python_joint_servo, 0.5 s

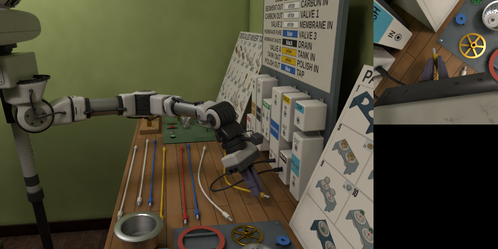R joints -29 85 85 87 -76 -66 -18, 877 -216 66, 38 -33 -86, -66 -75 0, 11. Torso joints 639. Base. Camera 659 -950 505, 5 95 -31, 100 -6 -4
arm.servo_j([-0.507, 1.490, 1.487, 1.521, -1.330, -1.145, -0.319])
arm.gripper.move(0.011)
torso.move(0.639)
base.move(0.000, 0.000, 0.000)

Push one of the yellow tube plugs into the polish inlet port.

arm.servo_j([-0.419, 1.563, 1.525, 1.523, -1.122, -1.313, -1.002])
arm.gripper.move(0.000)
